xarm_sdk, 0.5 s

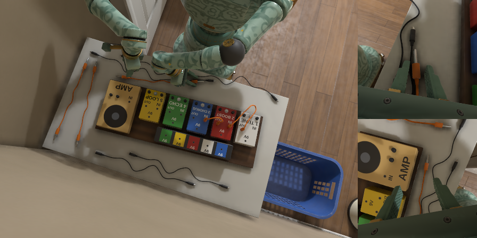R 558 -219 979, 19 -24 -95, -81 -58 -1, 58. L 459 36 816, -11 69 -72, 98 18 1, 29. Base. Camera 834 110 1944, -16 -6 -98, -37 93 0
right.set_servo_cartesian([557.6, -219.3, 979.0, -179.4, -17.9, -54.4])
right.set_gripper_position(445)
left.set_servo_cartesian([459.4, 36.3, 815.9, 179.0, -44.2, 100.9])
left.set_gripper_position(221)
base.move(0.0, 0.0, 0.0)

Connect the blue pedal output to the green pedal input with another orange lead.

left.set_servo_cartesian([459.3, 36.6, 819.9, 179.0, -44.2, 100.9])
left.set_gripper_position(0)
base.move(0.0, 0.1, 0.0)
